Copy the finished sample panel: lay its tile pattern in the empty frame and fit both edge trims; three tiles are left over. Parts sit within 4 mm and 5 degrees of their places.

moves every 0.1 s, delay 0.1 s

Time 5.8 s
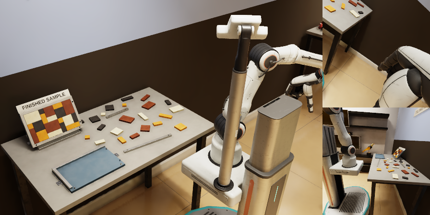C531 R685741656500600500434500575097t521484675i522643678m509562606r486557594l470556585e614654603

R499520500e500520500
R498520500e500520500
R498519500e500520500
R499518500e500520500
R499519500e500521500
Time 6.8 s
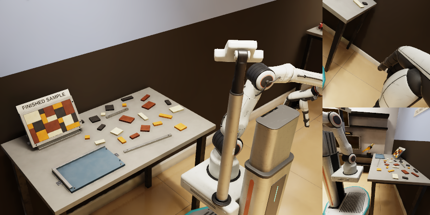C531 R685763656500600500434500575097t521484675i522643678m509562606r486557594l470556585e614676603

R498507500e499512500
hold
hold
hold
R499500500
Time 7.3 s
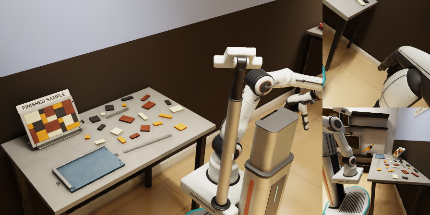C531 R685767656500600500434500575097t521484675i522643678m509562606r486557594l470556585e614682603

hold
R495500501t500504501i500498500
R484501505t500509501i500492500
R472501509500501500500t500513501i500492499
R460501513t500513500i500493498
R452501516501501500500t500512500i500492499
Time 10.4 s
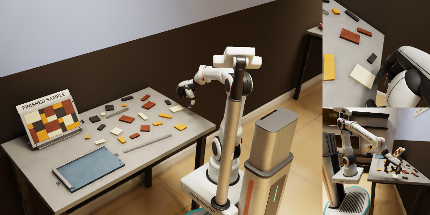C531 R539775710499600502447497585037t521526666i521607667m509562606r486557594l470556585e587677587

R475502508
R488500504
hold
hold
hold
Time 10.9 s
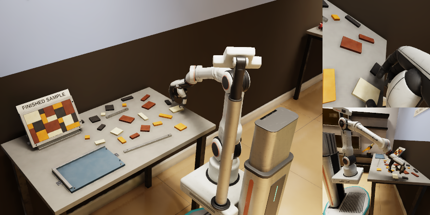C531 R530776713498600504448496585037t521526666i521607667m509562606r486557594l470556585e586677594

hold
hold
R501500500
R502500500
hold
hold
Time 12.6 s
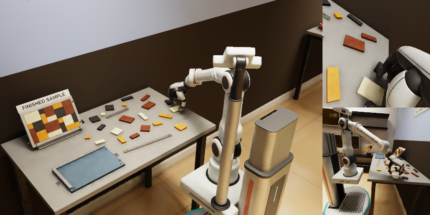C531 R529779712498600504448496585040t521524670i521609671m509562606r486557594l470556585e585677594

R500505499
R501505499
R501504500
R500504500
R500505500
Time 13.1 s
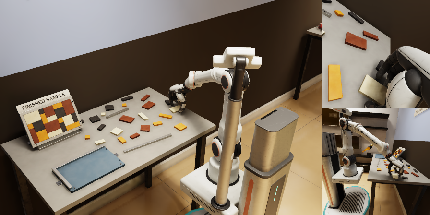C531 R529782712498600504448496585040t521524670i521609671m509562606r486557594l470556585e585677595

R500505500
R500499500
hold
hold
R501500499
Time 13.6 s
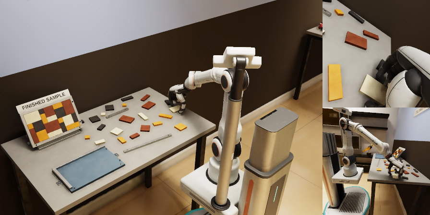C531 R529783712498600504448496585040t521524670i521609671m509562606r486557594l470556585e585677596

hold
hold
R500502502t500502496i501496494
R500505504t501505491i501495491
R500507503t501505491i501496491
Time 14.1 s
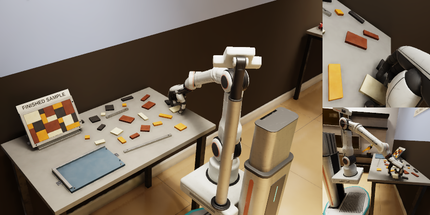C531 R529784712498600504448496585039t521524669i521608669m509562606r486557594l470556585e585677596

R500506501t501504491i501496491
R501506500t501504493i501496494
R500506500t501504496i501496497
Rt500498503i501495500
Rt499500504i500498500m500500499r500500499
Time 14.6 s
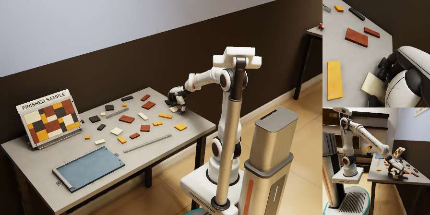C531 R529787713498600504448496585028t523531655i523600656m509562606r486557594l470556585e584677599

Rt500506501i501495498m500500496r500500496l500500497
Rt500511499i501492497m500499495l500500496
Rt501511498i502491497m500500495r500500496l501500496
Rt501512495i501490497m500500495r500500496l501501496
Rm500500496r500500496
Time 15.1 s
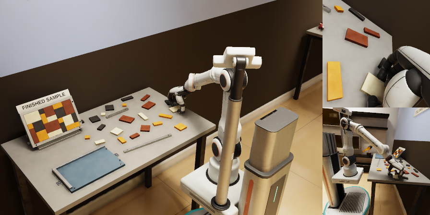C531 R529787713498600504448496585026t522532658i524599656m509561600r486557590l470556581e584677598

Rm500500496r500501496l500501497
R501502499t501511497m500500496r500501496l500501497
Rm500500496r499501496l500501497
Rm501500496r499501496l500501497
R501498499
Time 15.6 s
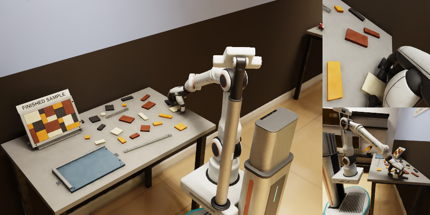C531 R529787713498600504448495585026t523533656i524599656m509562593r486558584l470558575e584677598

R500491499m500501497r500502498l500501498
R496480495
R491472488500500501500t501510497m500502499r500502499l500501499
R481477476
R472488465501499500500r499502499
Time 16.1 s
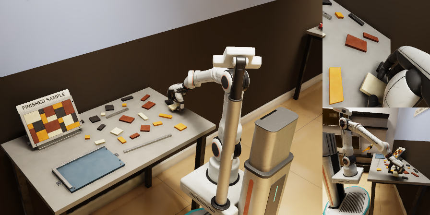C531 R528781712498600504448495585026t523533656i523599657m509563589r486559580l469559573e586677593

R467494460501498500500
R467495460501498501500
R467495460
R466495460500498501500
R466496459
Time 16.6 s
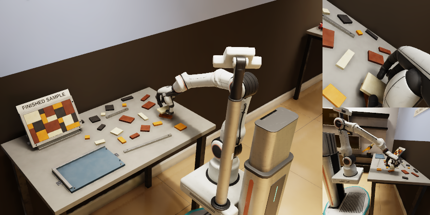C531 R511776693497600507447493584027t523533656i523599657m509564589r485561580l469560572e593677584

R466496459499498502500
R466497459500498502500
R467497460
R466498460499498501500
R466498460499498501500
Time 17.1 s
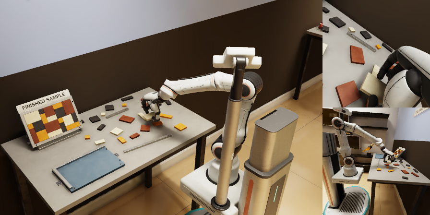C531 R489773669496599509444490583027t523533656i523599657m509564589r485561580l469560572e597678586

R467499460499498501500
R467499460500498502500
R467500459
R467499460499498501500
R466499460499498501500
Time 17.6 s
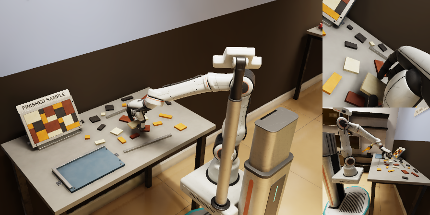C531 R470773647494599511443488581027t523533656i523599657m509564589r485561580l469560572e591677592

R467500461500498501500
R467501460500498501500
R468500461500498501500
R468500461500498501500
R467501460499498502500
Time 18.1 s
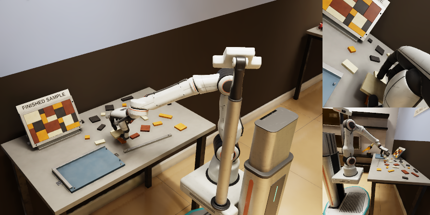C531 R450773626493599512440486579027t523533656i523599657m509564589r485561580l469560572e576677594

R467501460499498502500
R467501460500498501500
R467501460500498501500
R468501461500498502500
R468501461500498502500
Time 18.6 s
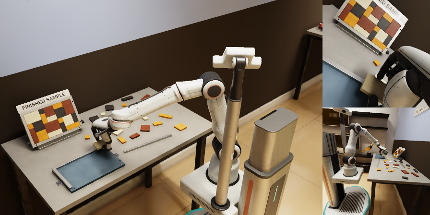C531 R430774604491599513438485577027t523533656i523599657m509564589r485561580l469560572e558681589

R468502460500498501500
R467502460501498501500
R467502460501498502500
R469502462
R471501464500498502500
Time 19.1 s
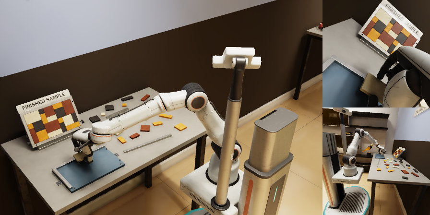C531 R411776582490598514436482575027t523533656i523599657m509564589r485561580l469560572e539691580

R476501471
R483501479
R491499489
R498498497
hold
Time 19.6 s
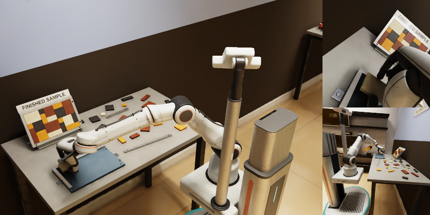C531 R398777568489598515436481574027t523533656i523599657m509564589r485561580l469560572e528701573

hold
hold
hold
hold
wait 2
R499505503
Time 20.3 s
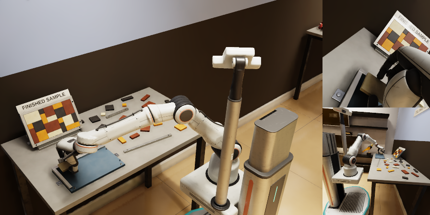C531 R398777569488598514435481574027t523533656i523599657m509564589r485561580l469560572e528701573

R497512505
R497515504
R499510501500499501500
R498505500
R496501499
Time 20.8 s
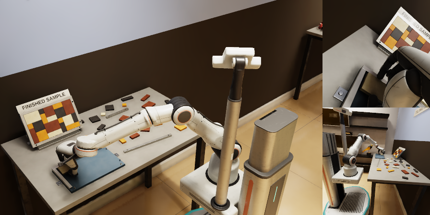C531 R397784570488598514435481573027t523533656i523599657m509564589r485561580l469560572e526702573

R495500500
R495499500t500507498i501492497
R496499500t500502499i500497499
R497498499t501500501i500501500
R498496500t501499503i500502500
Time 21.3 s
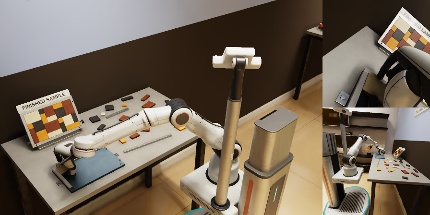C531 R394784570487598514435481574027t521532656i523599657m509564589r485561580l469560572e524704573

R500495501t500499504i500503500
R501496501t500498506i499503502
Rt500500503
Rt500500503
Rt500500501
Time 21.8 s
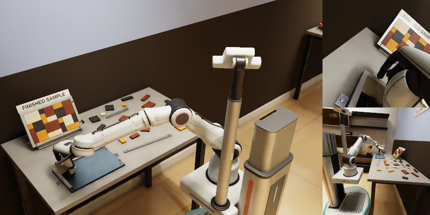C531 R394782570487598514435481573032t522530662i523603658m509564589r485561580l469560572e524705573

R501499501t499500501
R502493500t497500500r501500500l499500500
R503485502t500499497i501497498m499498516r501496514l501496512
R504477512500495500500i501495498
R506475525499490499500
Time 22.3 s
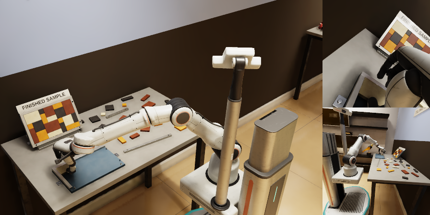C531 R394778571487598514434481573029t521530661i523601657m509562599r486558588l469556579e525704573

R508481537498486498500t501499499i500495500
R508489543498483498500t501502498i500498499
R509495545498482498500t501506497i501495498m500500497r499500498l501500498
R509496545498482498500t501505496i500498500m500500501r499500500l501500500
R509497545498482498500t501504497m500500501r500500501
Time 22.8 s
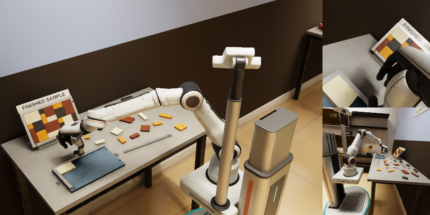C531 R399772591488599508415486550023t522533657i524594655m509562603r486557592l470556583e537691586

R509498543499482498500
R508501541499484498500t501503499l500500501
R507503538499485498500i501497499l501500500
R507506536499486498500t501506498i501493497m500500496r500500496l500500497
R507508535499486498500t501500500i500499500m500500501r499500500l501500500
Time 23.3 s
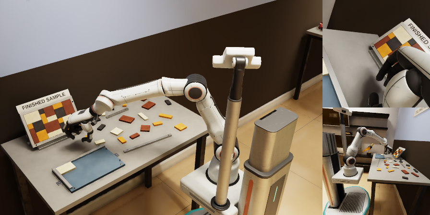C531 R403772613491600503403490521018t524538654i525593656m509562605r486557594l470556584e544687598

R507510535499486498500t500500501i499502501m500500502r500500501l500500501
R506513536499486498500
R506515536499486498500
R506515533499487499500
R506512526499490499500
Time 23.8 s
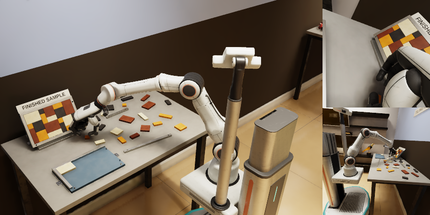C531 R407779632494600500400494494017t524539655i524594656m509561606r486557594l470556584e540690608

R505508516500493499500
R502503506
hold
hold
hold
R501500500
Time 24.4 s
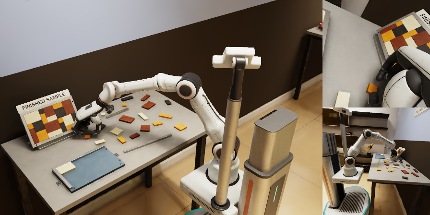C531 R408783638495600500401495486017t524539655i524594656m509561606r486557594l470556584e538693612

R500502499
R500504499
R500504499
R500504499
R500504499
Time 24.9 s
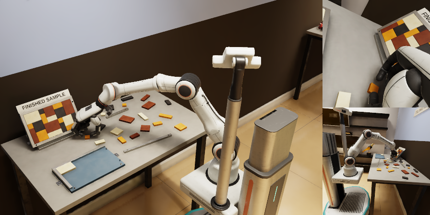C531 R408784638495600500401495486017t524539655i524594656m509561606r486557594l470556584e537693612

R501504499
R501504499
R501504500
R501503500
R501503500
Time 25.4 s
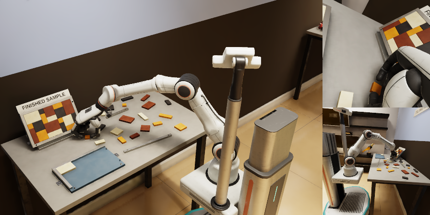C531 R407788637495600500401495486017t524539655i524594656m509561606r486557594l470556584e536694613

R501503500
R502504500
R501498500
R501498500
hold
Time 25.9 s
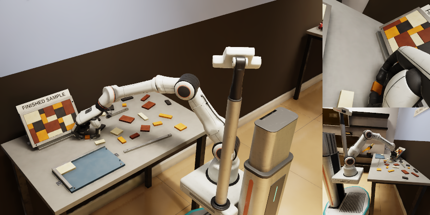C531 R407788637495600500401495486017t524539655i524594656m509561606r486557594l470556584e536694613

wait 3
R501498500t500505500i500495500
R501497500
Ri500495500
Rt500502500i500495500
Ri500495500
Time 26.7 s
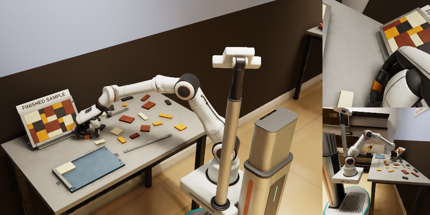C531 R407788637495600500401495486010t524544655i525589657m509561605r486557594l470556584e536694613

Rt500498500i500499499
Rt501502498i501496497m500500498r500500498l500500499
Rt501507497i501493496m500499495r500500496l501500496
Rt501509496i501491496r500500496
Rm500500495r500500496l501501496
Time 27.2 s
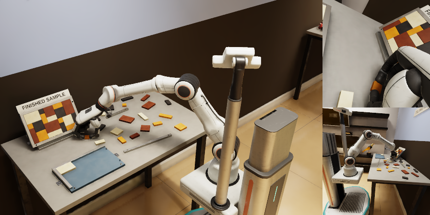C531 R407788637495600500401495486008t525544654i525586656m509561602r486557591l470556582e536694613

Rt501510497i502491497m500500495r500500496l501501496
Rm500500496r500500496
Rm500500496r500501496l500501497
Rt501510496m500500496r499501496l500501497
Rm500500496r499501496l500501497
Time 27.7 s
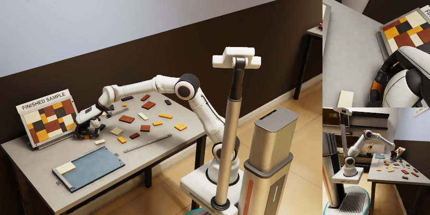C531 R407788637495600500401495486007t525545654i526586656m509561595r486558584l470557576e536694613

Rm500501497r499501497l500501497
R502499499
Rm500502498r500502498l500501498
hold
hold
R501494500m500501499r499502499
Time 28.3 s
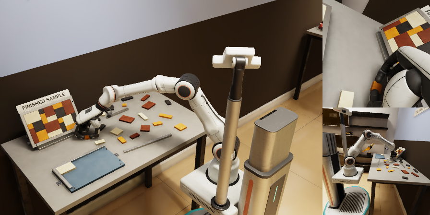C531 R407788637495600500401495486008t524545654i526586656m509563590r486560580l469559572e536694612

R501488499
R501477495
R501470487499498501500
R500474471499493502500
R499484457499490503500
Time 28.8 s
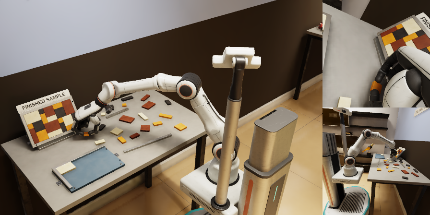C531 R407779634494600499401494485008t524545654i526586656m509564589r485561579l469559572e538692611

R499490450499489503500
R499491450499489504500
R499494449498489504500
R499496448498488503500
R499499448497488503500
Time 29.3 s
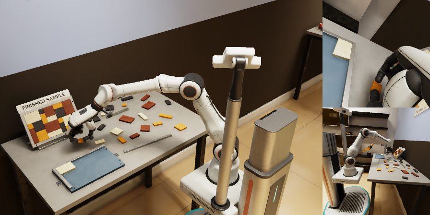C531 R405773608488599497407488465008t524545654i526586656m509564589r485561579l469559572e540690604

R499501450497489504500
R499503450497489504500
R498504450497488503500
R498505450496488503500
R499506452496489503500
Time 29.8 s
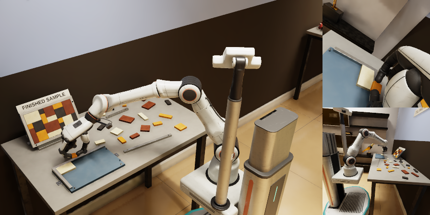C531 R402774582484598491417482448008t524545654i526586656m509564589r485561579l469559572e537691598

R499505462497492502500
R499504474498494502500
R500502487
hold
hold
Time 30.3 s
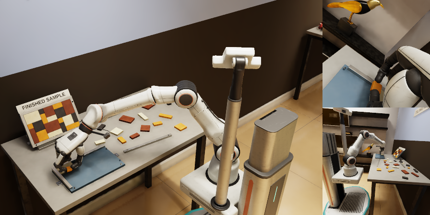C531 R400777561482597485427477436008t524545654i526586656m509564589r485561579l469559572e533694595

R501499501499500500500
hold
R501500500
R499504497t503510496i501491496
R497508494500501500500
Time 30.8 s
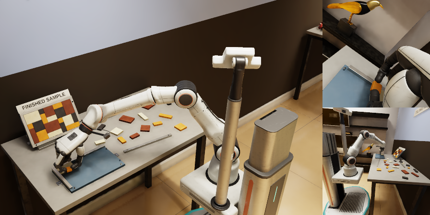C531 R400778561482597484427476436008t524545654i526586656m509564589r485561579l469559572e533694595

R498510495
R500509498
R500507501
R499503502
R498500504
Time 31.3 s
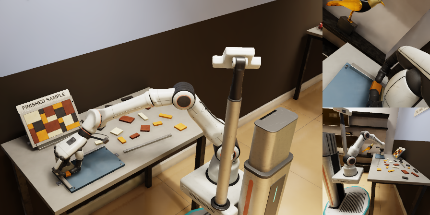C531 R399783559482597484427476436009t526545654i525586656m509564589r485561579l469559572e530696594

R498499504t500508497i501493498
R498499503t500503499i500498499
Rt500499500i500501500
R500498501t500498500
Rt500498500i500502500
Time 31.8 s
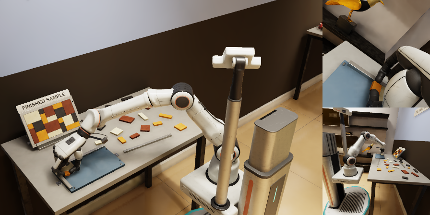C531 R397783561482597484427476436010t526544655i525587657m509564589r485561579l469559572e529697595

Rt500498500i500502500
Rt500498500i499503500
R499499498t500498500i500502500
R498499496
R497499495r501500500l499500500
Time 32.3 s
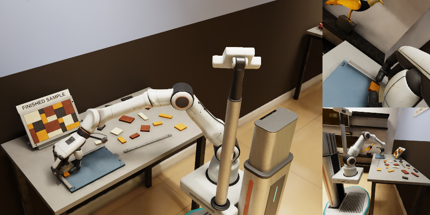C531 R397783561482597484427476436014t526541655i525590657m509564589r485561579l469559572e529697595

R497498496
R498498498i500501500m500499503r501499502l500499502
Rt500501500r500499502
hold
Rr499500500
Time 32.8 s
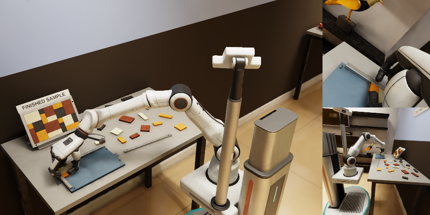C531 R395783559482597484427476436015t526540655i525591657m509563591r486560581l468558573e527698594

Rr499500500l501500500
R502498500
R502491500
R503483503t499498500i499502500m500500502r500499502l501499502
R508477516500503500500m500499507l502497504
